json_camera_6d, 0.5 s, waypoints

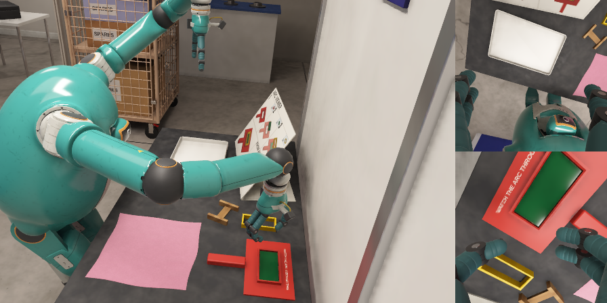R 112 228 1022, -6 87 50, -84 23 -49, 54, tips 0 -36 133, 12 35 135, -12 35 135. L -95 -308 1229, -6 87 50, 16 50 -85, 126, tips 0 75 145, 12 -74 147, -12 -74 147. Base. Camera 773, 6 -87 -50
{"right": {"position": [0.112, 0.228, 1.022], "rotation": [0.541, 0.446, -0.713, -0.839, 0.226, -0.495], "gripper": 0.054, "thumb": [0.000, -0.036, 0.133], "index": [0.012, 0.035, 0.135], "middle": [-0.012, 0.035, 0.135]}, "left": {"position": [-0.095, -0.308, 1.229], "rotation": [0.985, -0.024, 0.168, 0.157, 0.499, -0.852], "gripper": 0.126, "thumb": [0.000, 0.075, 0.145], "index": [0.012, -0.074, 0.147], "middle": [-0.012, -0.074, 0.147]}, "base": [0.000, 0.000, 0.000]}

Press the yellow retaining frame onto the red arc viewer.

{"right": {"position": [0.103, 0.186, 1.096], "rotation": [0.908, 0.252, -0.333, -0.414, 0.431, -0.802], "gripper": 0.054, "thumb": [0.000, -0.036, 0.133], "index": [0.012, 0.035, 0.135], "middle": [-0.012, 0.035, 0.135]}, "left": {"position": [-0.095, -0.308, 1.229], "rotation": [0.986, -0.024, 0.168, 0.157, 0.499, -0.852], "gripper": 0.126, "thumb": [0.000, 0.075, 0.145], "index": [0.012, -0.074, 0.147], "middle": [-0.012, -0.074, 0.147]}, "base": [0.000, 0.000, 0.000]}
